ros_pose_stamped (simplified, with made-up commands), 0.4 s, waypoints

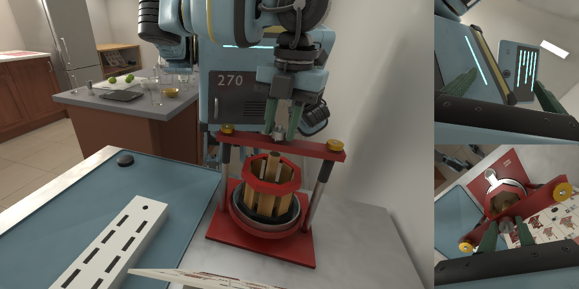R 525 -2 1152, 0 0 -100, 64 77 0, 35. L 193 113 1234, -18 -58 79, 57 59 56, 110. Base. Camera 897 -156 1337, -86 7 -50, 6 100 3
right_pose: {position: {x: 0.5253, y: -0.0023, z: 1.1523}, orientation: {x: -0.342, y: -0.940, z: 0.000, w: 0.001}}
right_gripper: {position: 0.0347}
left_pose: {position: {x: 0.1929, y: 0.1128, z: 1.2343}, orientation: {x: 0.321, y: 0.015, z: -0.317, w: 0.893}}
left_gripper: {position: 0.1100}
base: {forward: 0.0000, left: 0.0000, turn_left: 0.000}

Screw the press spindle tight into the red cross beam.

right_pose: {position: {x: 0.5257, y: -0.0027, z: 1.1520}, orientation: {x: 0.087, y: -0.996, z: 0.000, w: 0.000}}
left_pose: {position: {x: 0.1931, y: 0.1126, z: 1.2340}, orientation: {x: 0.321, y: 0.015, z: -0.317, w: 0.893}}
base: {forward: 0.0001, left: -0.0001, turn_left: 0.000}
